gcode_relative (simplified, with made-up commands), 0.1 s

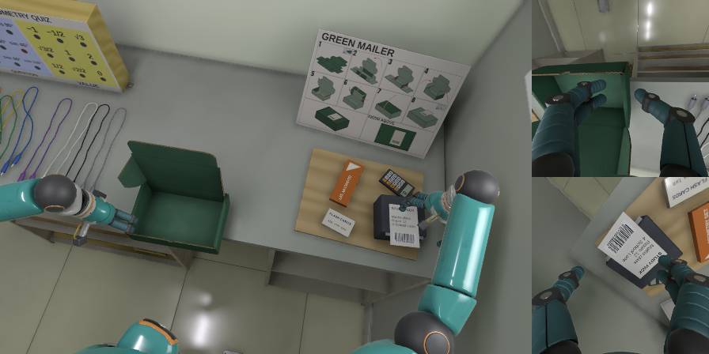R 526 -581 987, 1 1 -100, 70 71 2, 104, tips 0 -61 146, 12 60 147, -12 60 147. L 407 169 961, 9 -18 -98, 15 97 -17, 39, tips 0 29 145, 12 -27 146, -12 -27 146. Base. Camera 185 -216 1855, 42 5 -91, 16 -99 3

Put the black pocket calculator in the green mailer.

T2 G91 G1 X0.0 Y0.0 Z0.0 A0.0 B0.0 C0.0 S38.8
M100 (base) 14.8 -14.3 1.8
